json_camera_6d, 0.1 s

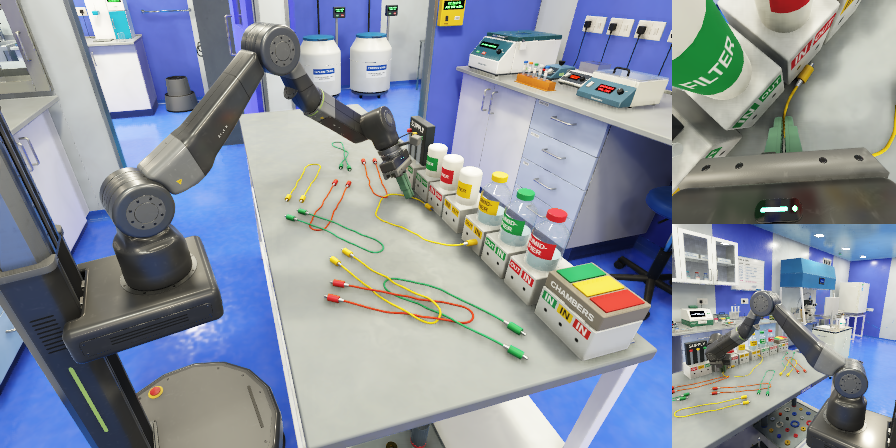R 214 -90 1142, 43 86 27, -48 47 -74, 3. Base. Camera 547, -2 -85 -53
{"arm": {"position": [0.214, -0.090, 1.142], "rotation": [0.765, -0.184, -0.617, -0.483, 0.469, -0.739], "gripper": 0.003}, "base": [0.000, 0.000, 0.000]}

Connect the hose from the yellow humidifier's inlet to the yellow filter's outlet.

{"arm": {"position": [0.214, -0.089, 1.142], "rotation": [0.765, -0.183, -0.617, -0.484, 0.468, -0.740], "gripper": 0.004}, "base": [0.000, 0.000, 0.000]}
